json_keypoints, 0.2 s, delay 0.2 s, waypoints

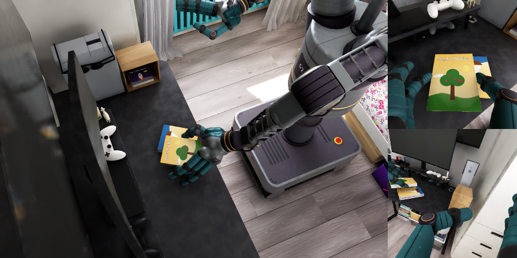R 520 -384 229, 96 22 -16, 26 -93 27, 101, tips 0 34 195, 37 164 206, 0 164 206, -37 164 206. L 777 85 87, 64 -36 -67, -52 -85 -4, 123, tips 0 81 232, 37 -124 232, 0 -71 234, -37 -124 232. Camera 1003 683 1602, -18 -41 -90, -92 39 2
{"right": {"points": [405.0, -410.6, 248.3, 505.1, -328.3, 212.8, 535.9, -440.5, 245.2], "thumb": [0.0, 34.4, 195.1], "index": [36.8, 163.5, 206.5], "middle": [0.0, 163.5, 206.5], "ring": [-36.8, 163.5, 206.5]}, "left": {"points": [699.8, 129.2, 167.8, 739.9, 24.3, 84.6, 814.4, 146.5, 89.8], "thumb": [0.0, 80.9, 231.8], "index": [36.8, -123.7, 232.1], "middle": [0.0, -70.7, 234.5], "ring": [-36.8, -124.4, 232.1]}}

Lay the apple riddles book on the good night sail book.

{"right": {"points": [405.0, -410.4, 248.5, 505.3, -329.0, 213.2, 535.7, -439.2, 245.2], "thumb": [0.0, 37.1, 184.9], "index": [36.9, 163.6, 206.4], "middle": [0.0, 163.6, 206.4], "ring": [-36.9, 163.6, 206.4]}, "left": {"points": [683.0, 54.9, 165.9, 727.6, -43.1, 82.4, 793.7, 67.8, 87.4], "thumb": [0.0, 56.7, 230.9], "index": [36.9, -123.7, 232.1], "middle": [0.0, -36.8, 229.8]}}
